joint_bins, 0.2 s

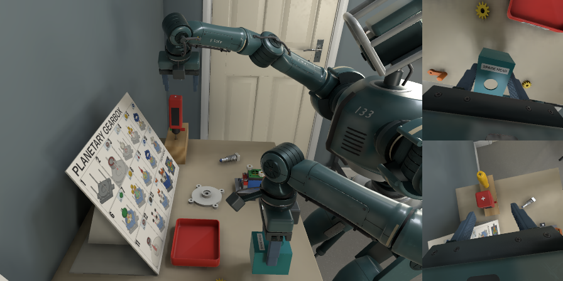R joints 120 -3 -122 30 -75 116 -67, 577 -170 276, -4 -50 -87, -100 7 1, 74. L joints 99 66 -92 117 -84 94 -135, 397 285 75, 0 1 -100, -10 -99 -1, 58. Torso joints 313. Base. Camera 577 743 576, -9 -88 -47, -100 9 3

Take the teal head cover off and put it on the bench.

128 128 128 128 128 128 128 172 124 129 127 129 125 124 128 122 128 128 128 128
